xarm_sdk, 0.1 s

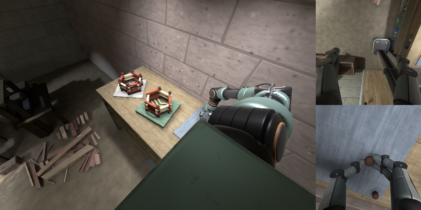R 206 -645 931, -9 16 -98, 91 41 -1, 16, tips 0 -16 144, 12 18 146, -12 16 146. L 379 352 1441, 0 0 -100, 0 -100 0, 126, tips 0 75 145, 12 -74 147, -12 -74 147. Base. Head -45 50. Camera 106 -55 1683, 45 -45 -77, -71 -71 0
right.set_servo_cartesian([206.4, -644.5, 931.3, -179.1, -10.6, 113.8])
right.set_gripper_position(106)
right.move_thumb(0.0, -15.9, 144.4)
right.move_index(11.5, 17.8, 146.3)
right.move_middle(-11.5, 16.3, 145.6)
left.set_servo_cartesian([379.3, 351.6, 1441.3, 180.0, 0.1, 0.0])
left.set_gripper_position(850)
left.move_thumb(0.0, 75.1, 145.4)
left.move_index(11.5, -74.1, 146.5)
left.move_middle(-11.5, -74.1, 146.5)
base.move(0.0, 0.0, 0.0)
head.move(-44.9, 50.1)

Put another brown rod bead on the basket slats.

right.set_servo_cartesian([246.2, -639.9, 938.2, -178.1, -12.9, 108.6])
right.set_gripper_position(7)
right.move_thumb(0.0, -7.6, 141.3)
right.move_index(11.5, 8.8, 143.3)
right.move_middle(-11.5, 10.2, 143.5)
left.set_servo_cartesian([379.8, 351.3, 1441.3, 180.0, 0.2, 0.0])
base.move(0.1, 0.0, 0.0)
head.move(-44.8, 50.0)
